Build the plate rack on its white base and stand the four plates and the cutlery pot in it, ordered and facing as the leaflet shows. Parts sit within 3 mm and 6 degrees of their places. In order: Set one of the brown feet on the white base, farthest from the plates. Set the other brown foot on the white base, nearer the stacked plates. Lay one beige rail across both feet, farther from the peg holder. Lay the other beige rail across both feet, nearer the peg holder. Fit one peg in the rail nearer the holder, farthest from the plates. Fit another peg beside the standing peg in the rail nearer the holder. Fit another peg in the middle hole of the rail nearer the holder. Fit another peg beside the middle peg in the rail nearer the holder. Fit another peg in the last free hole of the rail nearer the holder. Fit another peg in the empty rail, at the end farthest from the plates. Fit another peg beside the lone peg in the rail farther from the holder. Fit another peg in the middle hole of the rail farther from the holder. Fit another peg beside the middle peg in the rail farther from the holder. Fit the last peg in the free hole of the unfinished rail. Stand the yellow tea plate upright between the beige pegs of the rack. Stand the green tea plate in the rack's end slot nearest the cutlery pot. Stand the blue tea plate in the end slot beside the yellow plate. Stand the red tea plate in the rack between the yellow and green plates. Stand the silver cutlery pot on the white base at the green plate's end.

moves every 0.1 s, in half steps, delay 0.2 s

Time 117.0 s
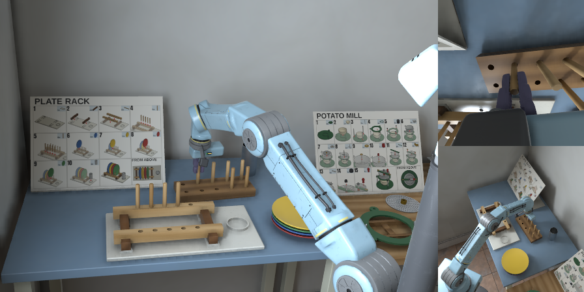C524 R495679602494599512592500539010e539613526

R496456437
R494472414
R491478402
R492480404
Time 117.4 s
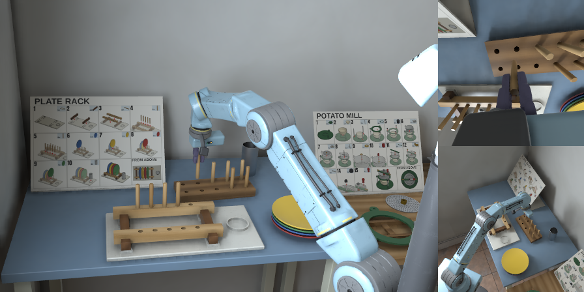C524 R495669589494599513592500539010e541600515

R493480405
R493480405
R493490408
R493504420
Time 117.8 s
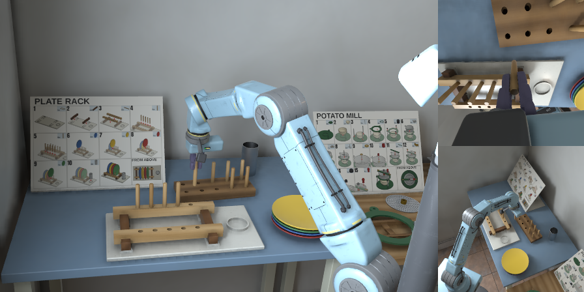C524 R493665567494599513592500539010e543588500

R496522451
R498532478
R499524494
hold
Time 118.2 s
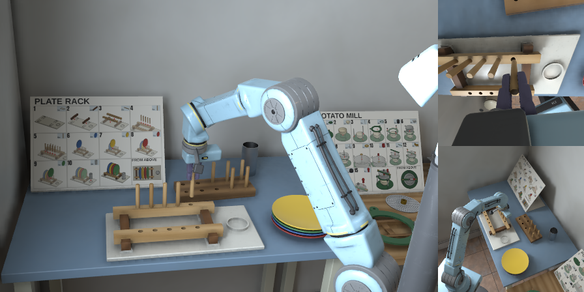C524 R493669555495599512592500539010e544584493

hold
hold
hold
R499504503
R499508503
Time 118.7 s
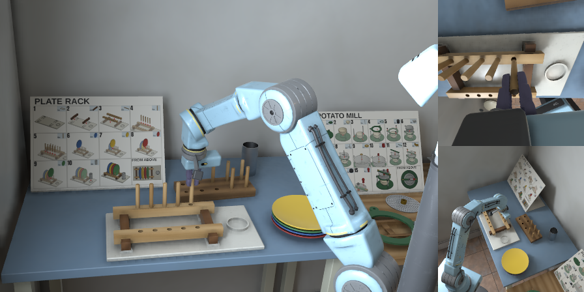C524 R492670555495599512592500539010e544584493

R498510504
R499510503
R499512503
R500512500
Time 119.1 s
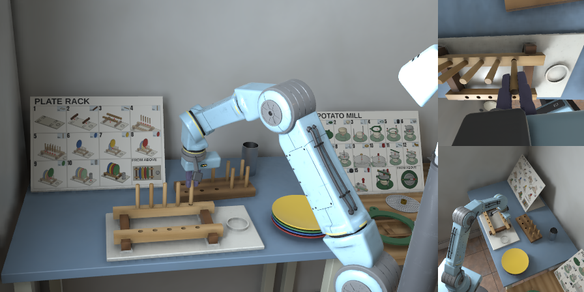C524 R492672556495599512592500539010e543585494

R500512500
R500512500
R502512499
R503510498
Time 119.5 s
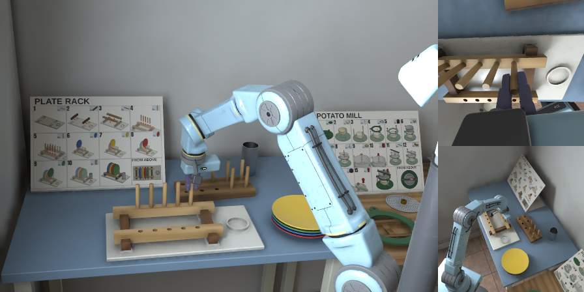C524 R492674556495599512592500539010e542586495

R504510500
R504508500
R504506500
R504502500499500498500
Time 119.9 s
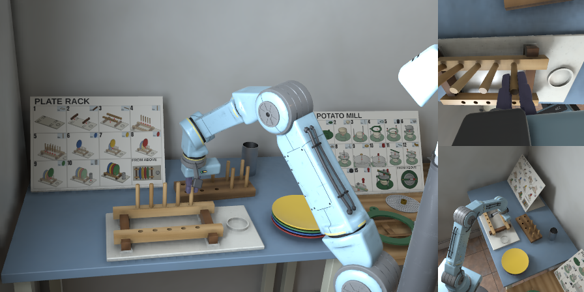C524 R492676556494599513592501539010e542586495

hold
hold
R500500500500500500500
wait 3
R500500500500500500514
R500500500500500500511
hold
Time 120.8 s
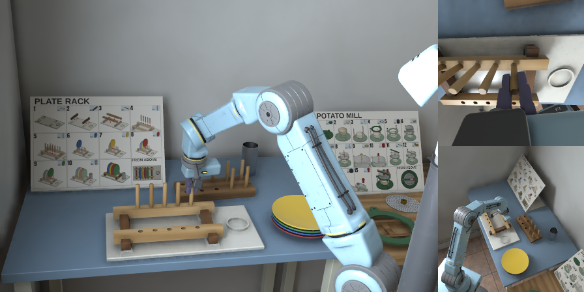C524 R492676556493599512592501540010e543586495

hold
R500496500
R502480499498500497500
R501460497
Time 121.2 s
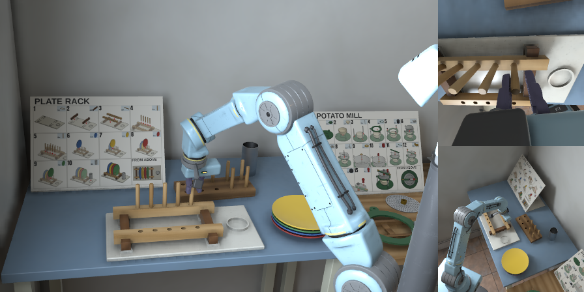C524 R492676556493599512592501540021e543586495

R502436503
R510426513499500498500
R529450539496500498500
R546480563493500497500
